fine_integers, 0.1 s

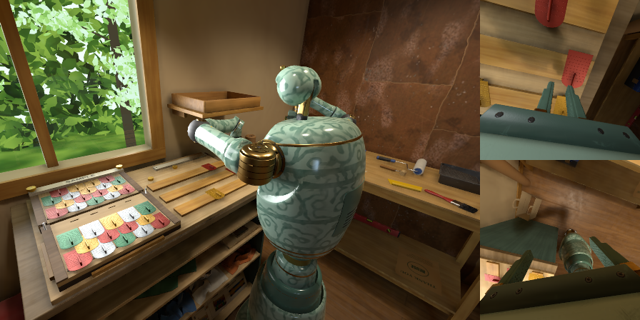R 337 -432 240, 0 1 -100, -86 -50 -1, 110. L 471 -65 92, 1 1 -100, 0 -100 -1, 24. Base. Camera -266 687 567, 62 -68 -40, -72 -69 6
33712,-43151,24028,-27167,15639,-21,11000,47114,-6465,9233,-31335,-26,-125,2390,0,0,0

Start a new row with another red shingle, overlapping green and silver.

33712,-43137,24031,-27158,15632,-11,11000,47557,-9190,8080,-31348,110,55,2390,-15,18,3
